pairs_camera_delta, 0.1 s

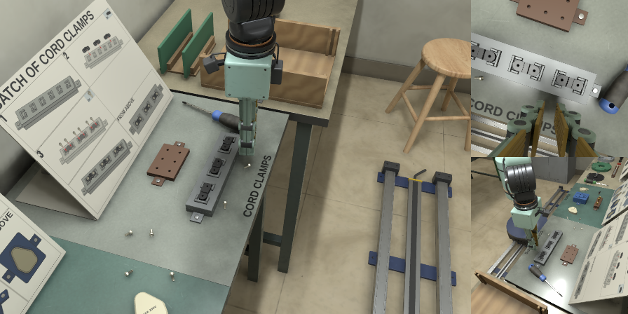R 26 -33 962, 0 70 72, 12 -71 69, 18. Camera 726, 0 -70 -71

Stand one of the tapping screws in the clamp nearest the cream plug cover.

position x=+9 y=+6 z=-2 rotation rx=+0.0 ry=-13.1 rz=-13.7
